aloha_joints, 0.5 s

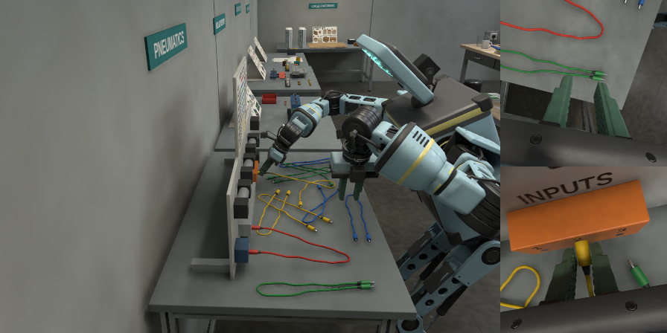R joints 119 37 -102 95 58 -63 69, 650 -187 67, 57 1 -82, 0 -100 -1, 18. L joints 140 78 -83 103 115 -109 -54, 408 416 280, 2 -25 -97, -100 -5 -1, 26. Torso joints 409. Base. Camera 595 1331 761, 6 -91 -40, -100 -6 -2
[2.444, 1.357, -1.456, 1.797, 2.014, -1.903, -0.935, 0.24, 2.074, 0.644, -1.785, 1.664, 1.018, -1.097, 1.207, 0.16, 0.409, 0.000, 0.000, 0.000]

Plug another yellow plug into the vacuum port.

[2.444, 1.358, -1.456, 1.798, 2.014, -1.904, -0.935, 0.24, 2.082, 0.656, -1.782, 1.693, 1.021, -1.114, 1.217, 0.23, 0.409, 0.000, 0.000, 0.000]
